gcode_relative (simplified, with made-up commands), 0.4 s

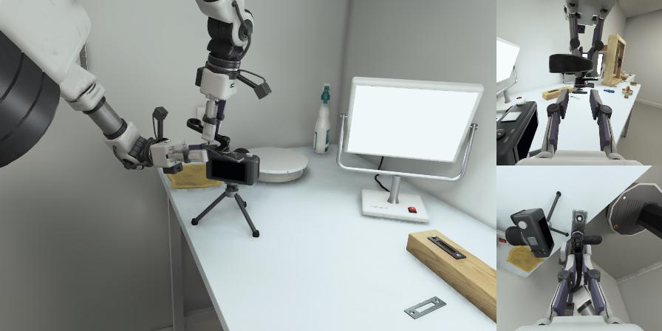R 610 -144 267, 2 21 -98, -100 -5 -3, 10. L 618 -131 218, -8 -98 18, -100 8 0, 37. Camera -97 -555 495, 85 39 -35, 42 -90 3

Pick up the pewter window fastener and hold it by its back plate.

T1 G91 G1 X-0.1 Y-0.6 Z0.0 A0.0 B0.0 C0.0 S0.2
T2 G91 G1 X-1.3 Y-14.4 Z4.6 A-0.5 B0.3 C-0.5 S33.6
